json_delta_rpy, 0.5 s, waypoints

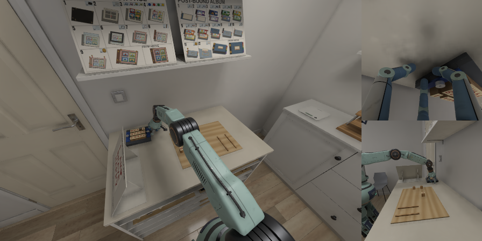R 761 112 22, 28 21 -94, -13 98 18, 39, tips 0 -23 147, 17 25 147, -22 20 149. Base. Camera 48 177 722, 70 -29 -65, -39 -92 0

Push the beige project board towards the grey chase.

{"arm": {"position": {"x": -14.0, "y": -34.2, "z": 36.6}, "rotation": {"roll": -0.5, "pitch": 0.7, "yaw": -0.1}, "grip": 0.11, "thumb": {"thumb_x": 0.0, "thumb_y": 9.0, "thumb_z": 0.0}, "index": {"index_x": -3.1, "index_y": -17.2, "index_z": -0.4}, "middle": {"middle_x": 8.4, "middle_y": -11.5, "middle_z": -2.4}}, "base": {"forward": 0.0, "left": -0.1, "turn_left": 0.0}}
